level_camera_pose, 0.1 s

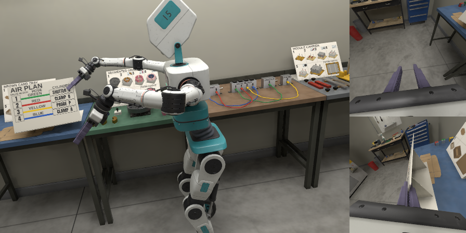R -766 460 1735, -73 53 -44, -19 46 87, 3. L -472 499 1030, -70 71 -9, -12 0 99, 40. Base. Camera 733, -4 39 92, 99 10 0
R309615684427553456481546587003 L382625508430571491488500599040 B500500500

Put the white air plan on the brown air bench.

R314607683429550450473546584001
